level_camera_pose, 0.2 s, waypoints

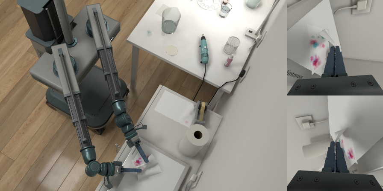R 71 1552 306, 94 35 5, -35 90 25, 4. L 109 1544 357, 52 32 -79, 17 -95 -27, 2. Camera 2423, 6 90 42, 100 -6 0
R518888326594535505465590525004 L527886339552532421517405473002

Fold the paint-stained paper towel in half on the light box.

R518888328594535505465590524007 L527886339552532421518405473000
